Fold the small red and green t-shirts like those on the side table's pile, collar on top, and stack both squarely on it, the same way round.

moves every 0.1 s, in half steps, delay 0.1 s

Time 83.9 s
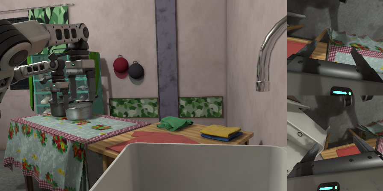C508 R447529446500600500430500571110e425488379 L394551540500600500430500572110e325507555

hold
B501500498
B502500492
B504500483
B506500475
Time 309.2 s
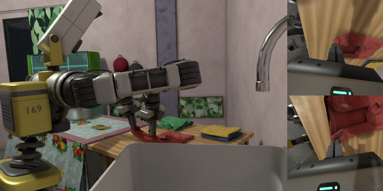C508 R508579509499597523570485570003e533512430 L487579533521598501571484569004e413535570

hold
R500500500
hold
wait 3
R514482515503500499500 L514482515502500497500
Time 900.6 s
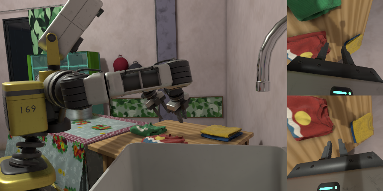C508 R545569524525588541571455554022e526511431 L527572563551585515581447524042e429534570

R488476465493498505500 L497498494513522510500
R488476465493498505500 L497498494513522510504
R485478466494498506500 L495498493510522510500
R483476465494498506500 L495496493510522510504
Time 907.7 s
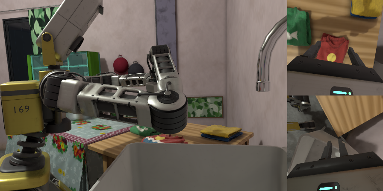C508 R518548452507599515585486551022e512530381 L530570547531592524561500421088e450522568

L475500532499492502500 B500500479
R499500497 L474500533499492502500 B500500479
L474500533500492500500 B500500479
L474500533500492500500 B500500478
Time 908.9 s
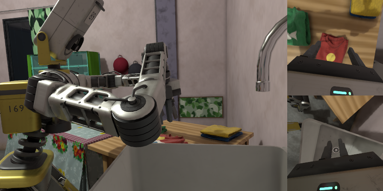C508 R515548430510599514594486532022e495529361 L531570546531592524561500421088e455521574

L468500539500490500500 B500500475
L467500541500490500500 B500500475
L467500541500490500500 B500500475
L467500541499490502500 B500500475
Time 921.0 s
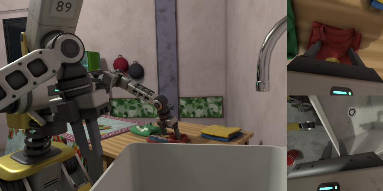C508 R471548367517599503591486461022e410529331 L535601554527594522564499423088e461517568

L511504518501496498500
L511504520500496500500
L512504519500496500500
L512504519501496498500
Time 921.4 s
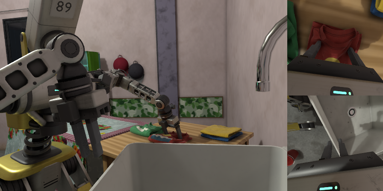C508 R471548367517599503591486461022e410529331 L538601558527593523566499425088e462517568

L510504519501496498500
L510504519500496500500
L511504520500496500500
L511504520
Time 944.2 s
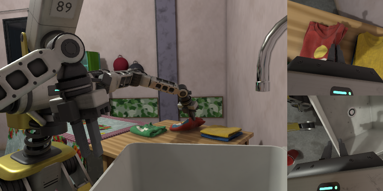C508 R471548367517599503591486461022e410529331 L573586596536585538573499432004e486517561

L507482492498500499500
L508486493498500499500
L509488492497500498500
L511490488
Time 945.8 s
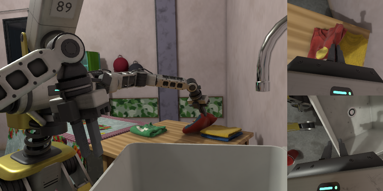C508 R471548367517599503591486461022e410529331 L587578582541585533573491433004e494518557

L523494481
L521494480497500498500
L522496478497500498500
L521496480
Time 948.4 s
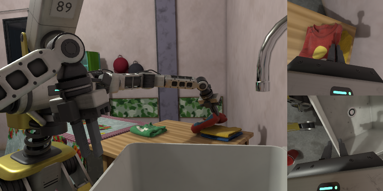C508 R471548367517599503591486461022e410529331 L600575569546584529573483433004e504521549

L517500482496500495500
L516502484
L515502486498500496500
L515502486498500496500
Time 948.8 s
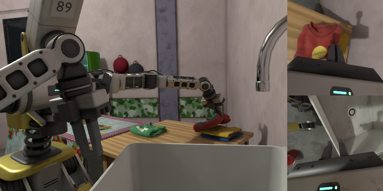C508 R471548367517599503591486461022e410529331 L604576565548584527572480434004e506521546

L512502486495500497500
L511504488495500497500
L513506489498500496500
L513508489498500496500
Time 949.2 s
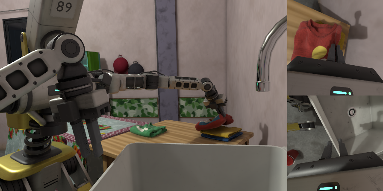C508 R471548367517599503591486461022e410529331 L607576562549583525572477434004e508522544

L511510488498500496500
L510510490498500496500
L510512490498500496500
L510514490498500496500
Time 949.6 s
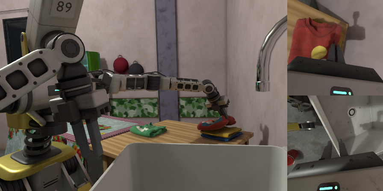C508 R471548367517599503591486461022e410529331 L610578560551583523571474435004e510523542

L509514492496500495500
L508514493e509498492
L505510496
hold
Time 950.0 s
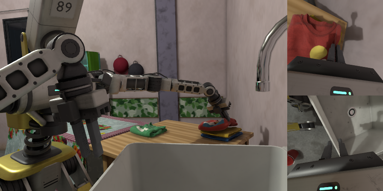C508 R471548367517599503591486461022e410529331 L612582558553582522571471435004e511524540

L499500502498500499500
hold
hold
hold
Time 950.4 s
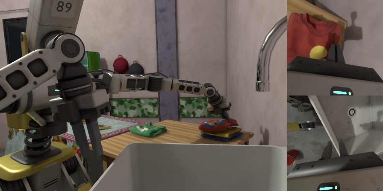C508 R471548367517599503591486461022e410529331 L612582558554582521570470436004e512524540

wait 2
L503502495
L508504491
L509506489
L508506491498500499500
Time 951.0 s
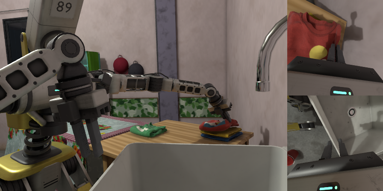C508 R471548367517599503591486461022e410529331 L613582557554582521570470436004e512524539

L506508494
L505508496499500497500
L505510496499500497500
L505514496
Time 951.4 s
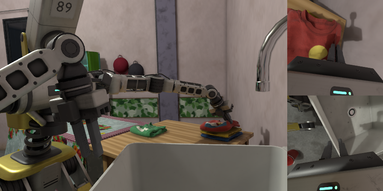C508 R471548367517599503591486461022e410529331 L614584555555581521570469436004e514525537

L505516496497500498500
L501516498
L500508500
hold
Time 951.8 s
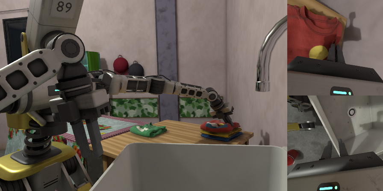C508 R471548367517599503591486461022e410529331 L614587555555581519570468436004e514527536

L500500500
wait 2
L503500499499500497510
L505500496499500497512
L506500494
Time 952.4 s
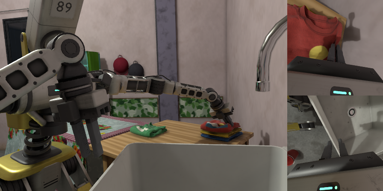C508 R471548367517599503591486461022e410529331 L615587555556581519570467436004e514527536

L507498492498500499520
L507498492497500498500
L509500492
L509500492498500496500
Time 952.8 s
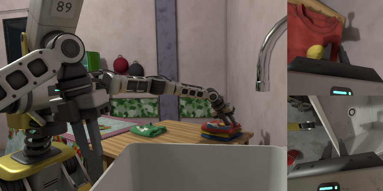C508 R471548367517599503591486461022e410529331 L616587553557580518569466437024e515527535

L510500490496500495500
L511498488496500495500
L512500486498500496500
L510500490498500496500
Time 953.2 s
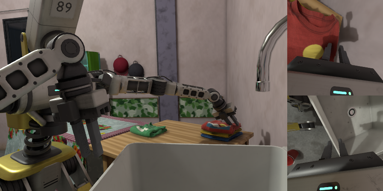C508 R471548367517599503591486461022e410529331 L619587551559579516568462438024e516528533

L507498492498500496500
L502490497
L499482497500500500500
L497474498501500503500
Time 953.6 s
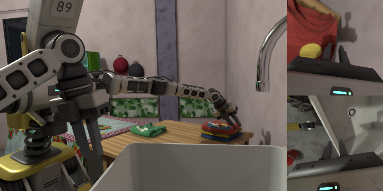C508 R471548367517599503591486461022e410529331 L620586549560578515568460438024e516528532

L495468497502500504503
L495466497
L494466499502500504510
L490472501505500507500
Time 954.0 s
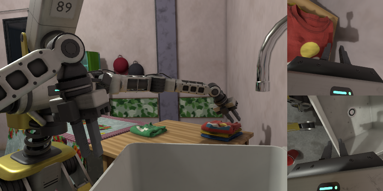C508 R471548367517599503591486461022e410529331 L618578549558579517569463437034e515524535

L487476502508500509508
L482478508510500510500
L476478514510500510508
L468480519510500510500
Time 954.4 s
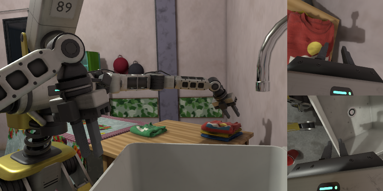C508 R471548367517599503591486461022e410529331 L615573550553582521571471435051e514522536

L464480523510500510508
L459482527510500510500
L454484529509500512508
L450484531509500512500
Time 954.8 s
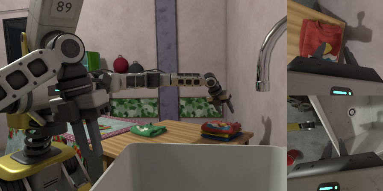C508 R471548367517599503591486461022e410529331 L607569555547584528573482434067e510520542

L453486530510500510500
L470492520
L490498506501500503500
hold
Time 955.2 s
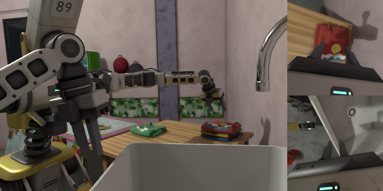C508 R471548367517599503591486461022e410529331 L599567560542585532573490433066e504519548

hold
L506514506503498502507
L511530509505494503514
L513538510507494504500
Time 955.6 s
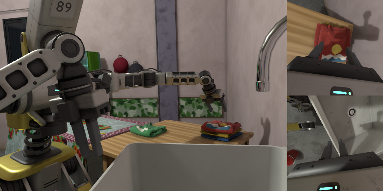C508 R471548367517599503591486461022e410529331 L600569561540585534574492433081e505519548

L513536510507494504506
L510532510505494503500
L508532507505492503507
L506530506505492503500
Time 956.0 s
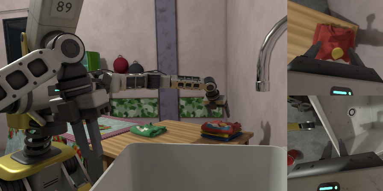C508 R471548367517599503591486461022e410529331 L602576563536584540578496437094e510521542

L505528503505494503500
L502528504
L502526501502498501500e511502485
L501524503
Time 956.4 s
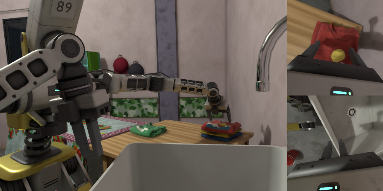C508 R471548367517599503591486461022e410529331 L603583564533584543580500440093e514524537

L503522499
L499524502
L500524500
L500520500
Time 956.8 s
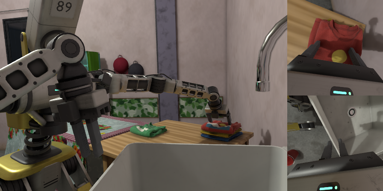C508 R471548367517599503591486461022e410529331 L603588564533584544580500440093e515525535

L501518498
L500512500
hold
hold
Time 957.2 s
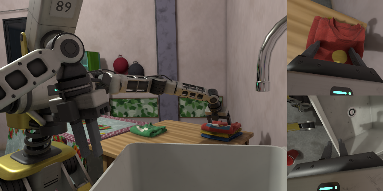C508 R471548367517599503591486461022e410529331 L603590564533584544580500440093e516526534

hold
hold
hold
L500504500
hold
L500504500
hold
hold
hold
L500502500
hold
hold
L500504500
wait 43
L500504500499502502500
L500504500499504502500
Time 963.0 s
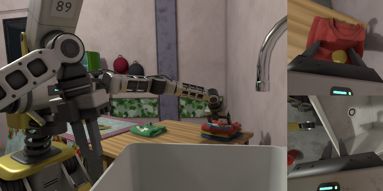C508 R471548367517599503591486461022e410529331 L603590564533584544580500440093e516526534

L500504500500504500500
L499504502500504500500
L499504502500506500500
L500504500499506502500
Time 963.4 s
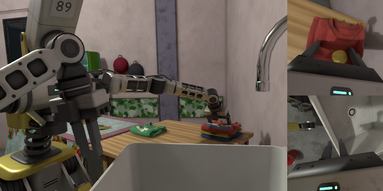C508 R471548367517599503591486461022e410529331 L603590564534584543578500438093e515526535

L499504502501506503500
L499504502502506501500
L499504502500506500500
L499504502500506500500
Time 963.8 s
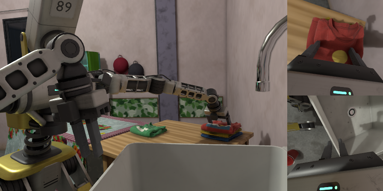C508 R471548367517599503591486461022e410529331 L603590564536584542576500435093e514526536

L499504502501506503500
L501504503501506503500
L499504502500506500500
L499504502
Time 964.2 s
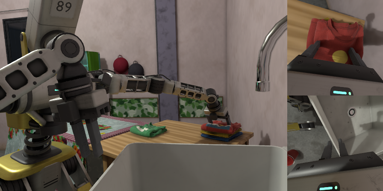C508 R471548367517599503591486461022e410529331 L604590565537584540573500432093e513526537

hold
hold
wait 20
L498484499
L497468498
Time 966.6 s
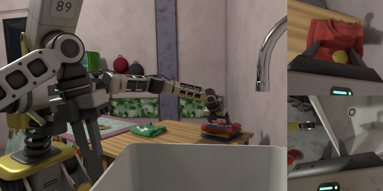C508 R471548367517599503591486461022e410529331 L604590565538584540573500432093e513526537

L494460499499500502500
L493460496
L494462494
L492466493
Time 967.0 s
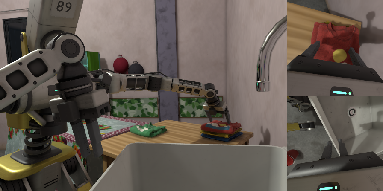C508 R471548367517599503591486461022e410529331 L602582564537584539573500432093e511523541

L491472495499500502500
L490476494
L485482494
L478484499499500502500
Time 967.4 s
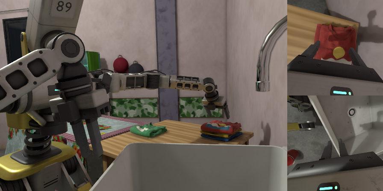C508 R471548367517599503591486461022e410529331 L601576563536585539573500431093e509521543

L469486505
L459488511499500502500
L446490517498500503500
L440488521
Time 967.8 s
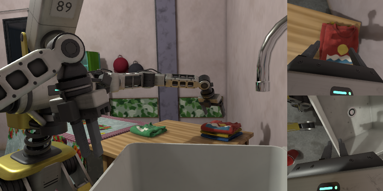C508 R471548367517599503591486461022e410529331 L594573564536585539573501431093e503519550

L433490524
L427490527497502501500
L420492530496502502500e427500543
L419492532498500503500
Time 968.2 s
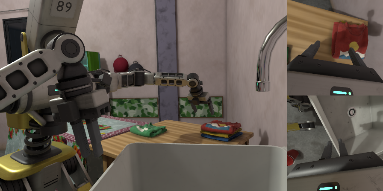C508 R471548367517599503591486461022e410529331 L580570569535586537572501431093e489518559

L419494532
L419494532498500503500
L421496533e424502521
L424496532496500502500
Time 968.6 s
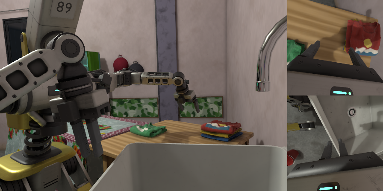C508 R471548367517599503591486461022e410529331 L562569576534587536572501431093e472517566

L427500530
L433500528
L437500526499500502500
L440502523e443502499
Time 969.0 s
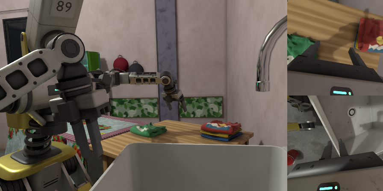C508 R471548367517599503591486461022e410529331 L546568582533588535572501431093e456517569

L442504524498500503500e446504497
L442506524e447506495
L442508524497500501500
L445510524497500501500
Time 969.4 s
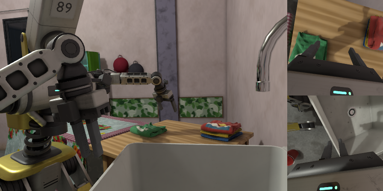C508 R471548367517599503591486461022e410530331 L533569588532589534572501431093e444518568

L445512524
L448514523498500503500
L459510518e467506493
L475508511
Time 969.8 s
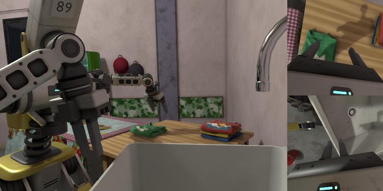C508 R471548367517599503591486461022e410529331 L521571593531589533572501430093e433517566

L482506508e489492496
L482506508e487468495
L483506506500502500500e500418493
L482506508499500502500e524368486
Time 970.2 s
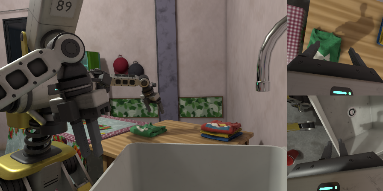C508 R471548367517599503591486461022e409529331 L516573595530590532572501430093e429515565

L470510513e543348474
L458514520e548374468
L468508516e532428477
L486502508e512476491
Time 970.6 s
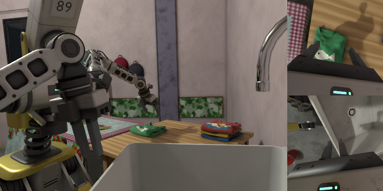C508 R471548367517599503591486461022e410529331 L510575598529590532572501431093e436487560

Le504496498
hold
hold
L502518501
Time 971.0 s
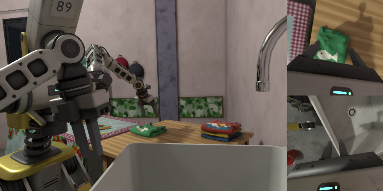C508 R471548367517599503591486461022e410529331 L508576599530590532572501430093e438484559

L502538504
L502544504
L501540503
L501538503
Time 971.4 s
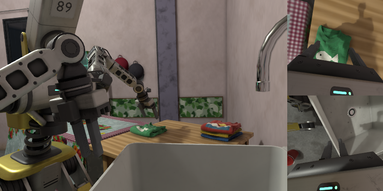C508 R471548367517599503591486461022e410529331 L508582600530590532572501430093e441487560

L501536503
L501532503
L502530501
L500528500
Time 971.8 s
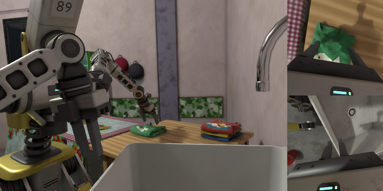C508 R471548367517599503591486461022e410529331 L509590600530590532572501430093e444490563

L500526500
L500522500
L500522500
L500520500
